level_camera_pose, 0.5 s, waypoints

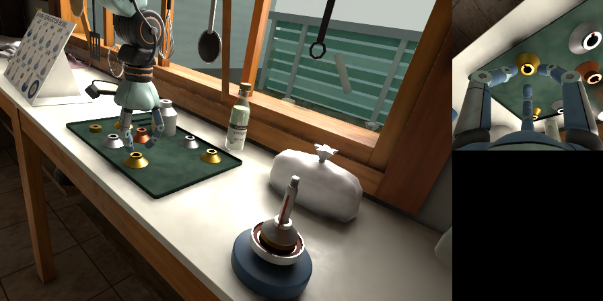R -168 291 610, 0 100 0, 21 0 98, 39, tips 0 -27 147, 24 13 147, -24 13 147. Base. Camera 351, 7 41 91, 99 -16 0
R458573403500600500521500598039t500500500i500500500m500500500 B500500500

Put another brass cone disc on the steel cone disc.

R458581403500600500519500598039
